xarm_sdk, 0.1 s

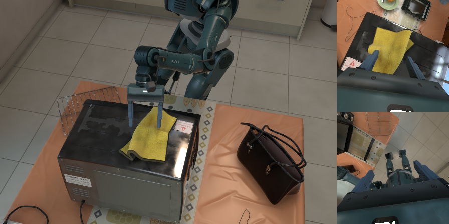R 352 2 1375, 0 0 -100, 0 -100 0, 110. L 599 570 1120, 32 44 -84, 82 -57 1, 76. Camera 980 1274 2041, -37 -56 -74, -84 54 2
right.set_servo_cartesian([352.4, 1.5, 1374.8, -179.8, -0.1, 0.0])
right.set_gripper_position(850)
left.set_servo_cartesian([599.4, 570.3, 1120.4, 179.5, -33.0, 55.3])
left.set_gripper_position(586)

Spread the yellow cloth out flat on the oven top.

right.set_servo_cartesian([352.4, 1.6, 1374.7, -179.9, -0.1, 0.0])
left.set_servo_cartesian([612.3, 583.6, 1141.0, 179.5, -36.2, 52.8])
